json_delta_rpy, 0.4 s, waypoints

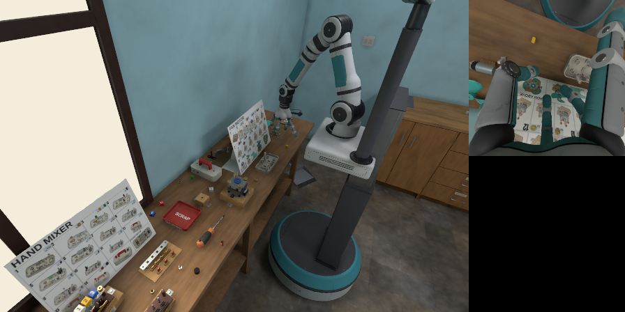R 407 -130 164, 1 1 -100, 58 81 1, 50, tips 0 -33 147, 110 -35 132, 19 27 147, -19 27 147, -113 -36 129. Base. Camera -26 1172 958, 40 -69 -60, -86 -51 2

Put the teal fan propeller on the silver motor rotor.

{"arm": {"position": {"x": 41.1, "y": -108.9, "z": -15.0}, "rotation": {"roll": -0.4, "pitch": 0.3, "yaw": 6.2}, "thumb": {"thumb_x": 0.0, "thumb_y": -0.1, "thumb_z": 0.0}, "index": {"index_x": 3.8, "index_y": -1.3, "index_z": -3.8}, "middle": {"middle_x": 0.1, "middle_y": 0.4, "middle_z": 0.0}, "ring": {"ring_x": 0.2, "ring_y": 0.3, "ring_z": 0.0}, "little": {"little_x": -0.3, "little_y": 0.0, "little_z": -0.3}}}
